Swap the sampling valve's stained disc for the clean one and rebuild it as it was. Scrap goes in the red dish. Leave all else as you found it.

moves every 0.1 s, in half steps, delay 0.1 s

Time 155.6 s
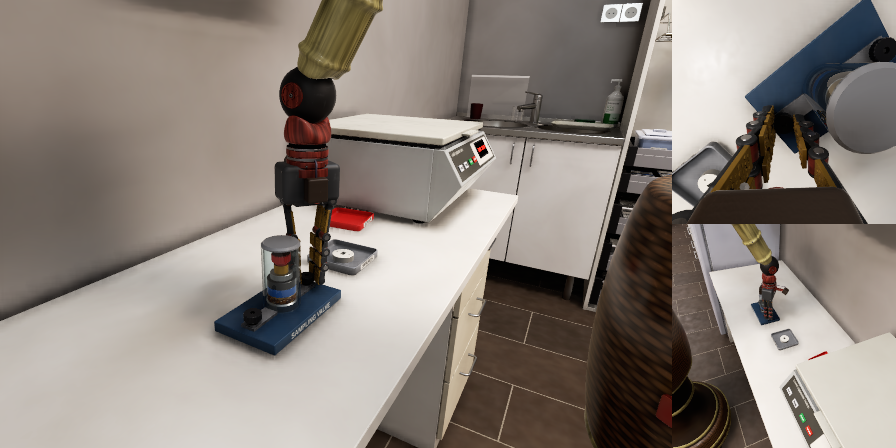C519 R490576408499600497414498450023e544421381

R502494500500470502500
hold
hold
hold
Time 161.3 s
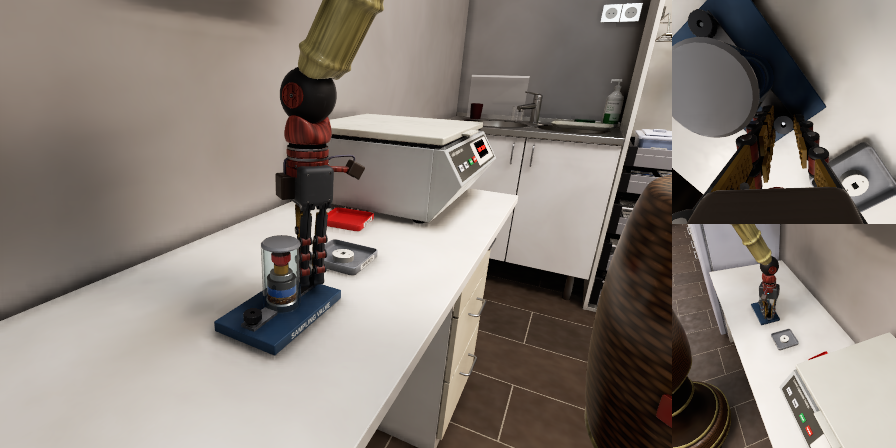C519 R490576408499600498449502586023e544421380

R504496498502376504500
R504496498502376502500
R504496498502376502500
R504496498502376502510
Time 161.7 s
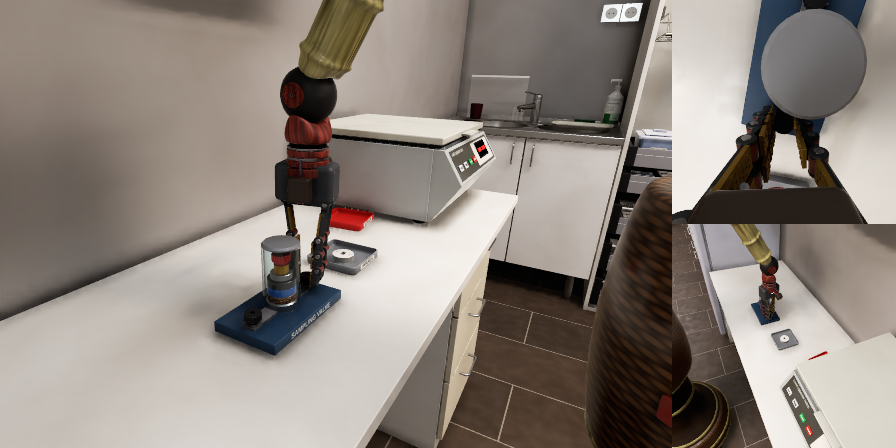C519 R490576408499600498401499514023e544421380

R504496498500378504507
R504496498500386504500
R504496500500426502500
R502496500500470502500
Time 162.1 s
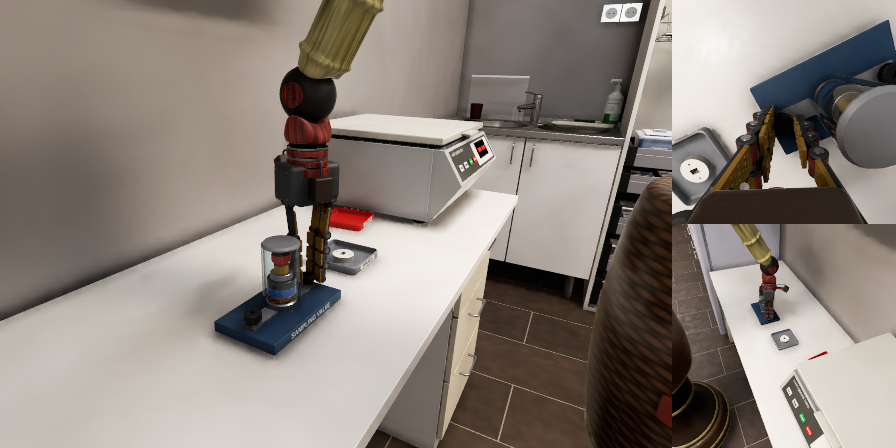C519 R490576408499600497425498434023e545421380

R502496500
hold
hold
hold
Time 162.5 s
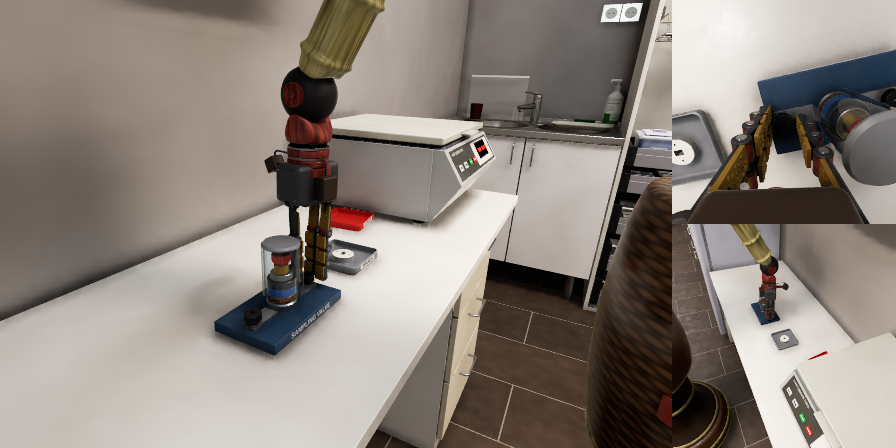C519 R490576408499600497435497424030e545421380

R502496498500550498500
R502496498500600498500
R502496498500622498500
R502496500498622498500
